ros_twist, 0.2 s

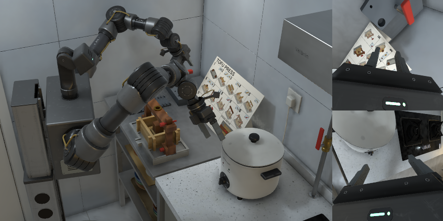R 566 -241 293, 42 -41 -81, 18 -84 51, 110. L 636 403 229, 51 14 -85, 60 65 46, 42. Base. Camera 112 -1501 1316, 17 81 -56, 98 -21 0

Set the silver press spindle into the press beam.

right_twist: {linear: {x: 0.000, y: 0.000, z: 0.000}, angular: {x: 0.00, y: 0.00, z: 0.00}}
right_gripper: {position: 0.110}
left_twist: {linear: {x: 0.019, y: 0.140, z: -0.038}, angular: {x: -0.70, y: 0.18, z: 1.14}}
left_gripper: {position: 0.042}
cmd_vel: {linear: {x: 0.000, y: 0.000}, angular: {z: 0.00}}
